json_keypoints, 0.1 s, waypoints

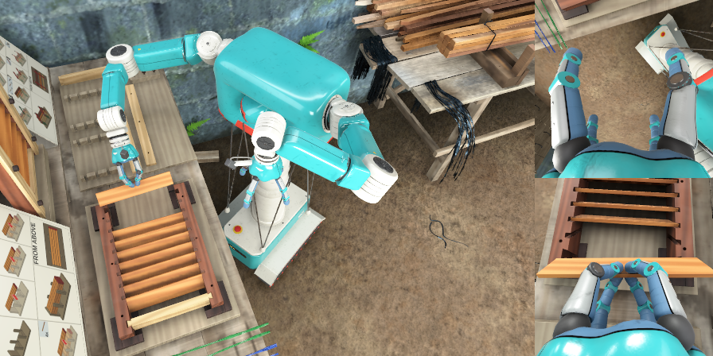R 542 -181 119, 31 60 -74, 39 -79 -48, 8, tips 0 -10 123, 11 0 122, 0 11 123, -11 0 124. L 415 236 343, 0 0 -100, 0 -100 0, 126, tips 0 73 123, 73 0 123, 0 -73 123, -73 0 123. Base. Camera 943 583 1253, -49 -32 -81, -61 79 6
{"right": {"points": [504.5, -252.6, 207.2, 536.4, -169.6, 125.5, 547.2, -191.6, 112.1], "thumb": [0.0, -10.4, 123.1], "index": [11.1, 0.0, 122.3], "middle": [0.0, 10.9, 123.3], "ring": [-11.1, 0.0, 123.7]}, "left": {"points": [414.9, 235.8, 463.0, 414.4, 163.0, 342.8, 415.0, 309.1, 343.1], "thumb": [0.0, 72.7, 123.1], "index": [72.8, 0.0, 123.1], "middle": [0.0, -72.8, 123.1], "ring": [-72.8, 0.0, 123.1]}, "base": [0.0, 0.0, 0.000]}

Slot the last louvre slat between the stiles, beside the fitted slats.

{"right": {"points": [509.9, -215.8, 190.2, 551.1, -135.9, 110.0, 557.7, -151.9, 100.0], "thumb": [0.0, -0.6, 118.5], "index": [0.1, -1.0, 116.3], "middle": [-1.0, -2.1, 117.0], "ring": [3.0, -1.0, 116.5]}, "left": {"points": [414.7, 235.7, 462.9, 415.2, 163.0, 342.7, 414.6, 309.1, 343.1]}, "base": [0.4, -0.1, 0.001]}
